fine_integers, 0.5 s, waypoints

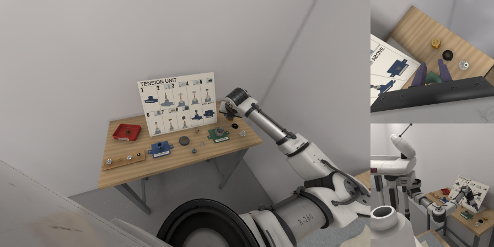R 816 -12 102, 56 -1 -83, -2 -100 -1, 30. Base. Head 21 45. Camera 246 29 557, 66 25 -71, 36 -93 0
81563,-1189,10223,30044,-389,9106,2964,0,0,0,3688,7887

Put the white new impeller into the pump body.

80185,-10805,7002,29427,-2822,8970,2874,-39,15,2,3686,7885
